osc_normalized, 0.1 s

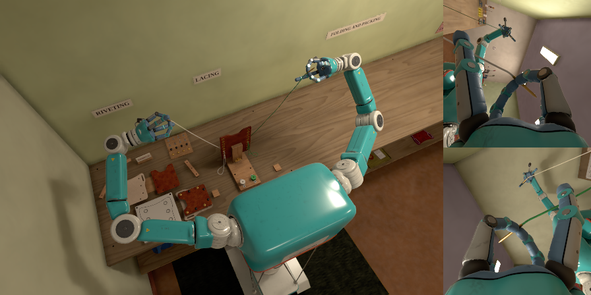R 412 -281 595, 0 99 14, -87 7 -49, 0, tips 0 -6 111, 79 0 120, 0 7 111, -79 0 120. L 418 290 594, 0 -99 13, 87 7 48, 0, tips 0 6 111, 87 0 116, 0 -6 111, -79 0 120. Base. Camera -244 330 1379, 51 -17 -84, -40 -92 -5

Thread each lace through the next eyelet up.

[-0.042, -0.042, 0.162, 0.071, -0.005, -0.003, 1.00, 0.000, 0.000, 0.000, 0.000, 0.000, 0.000, 0.000, 0.000, 0.000, 0.000, 0.000, 0.000, -0.035, 0.046, 0.160, -0.078, -0.006, 0.000, 0.99, 0.000, 0.000, 0.000, 0.000, 0.000, 0.000, 0.000, 0.000, 0.000, 0.000, 0.000, 0.000, 0.000, 0.000, 0.000]
